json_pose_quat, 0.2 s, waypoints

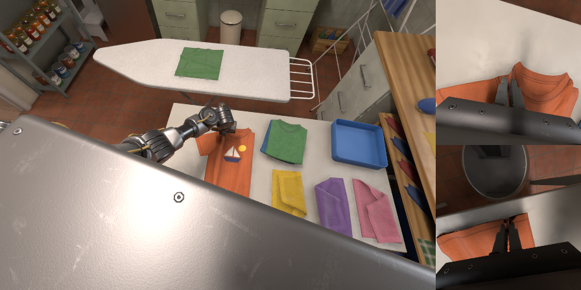R 197 85 795, 5 2 -100, -22 97 1, 6. L 563 165 796, 26 6 -97, 22 -97 0, 6. Base. Camera 107 22 1619, 41 16 -90, 36 -93 0
{"right": {"position": [0.197, 0.085, 0.795], "rotation": [0.028, -0.112, 0.993, 0.008], "gripper": 0.006}, "left": {"position": [0.563, 0.165, 0.796], "rotation": [0.014, -0.985, -0.112, -0.131], "gripper": 0.006}, "base": [0.000, 0.000, 0.000]}

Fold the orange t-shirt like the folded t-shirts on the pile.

{"right": {"position": [0.198, 0.080, 0.793], "rotation": [0.027, -0.109, 0.994, 0.006], "gripper": 0.007}, "left": {"position": [0.564, 0.161, 0.794], "rotation": [0.012, -0.986, -0.110, -0.128], "gripper": 0.008}}
